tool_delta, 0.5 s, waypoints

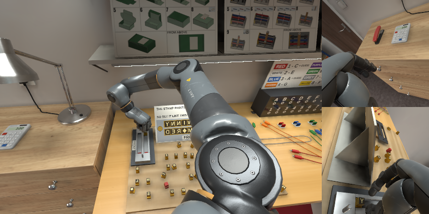R -88 539 519, 0 100 0, 93 0 -38, 5, tips 17 32 123, 25 62 125, 6 45 68, -13 41 61. L -534 311 79, 0 100 0, 78 0 -63, 96, tips 17 13 122, 29 -106 123, 6 -107 125, -18 -107 121. Base. Head -51 38. Camera 1494, 0 61 79, 100 0 0

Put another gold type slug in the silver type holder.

R494593480499493555502t500498500i500501500m500499506r500499506 L500500500 B500500500 E501500
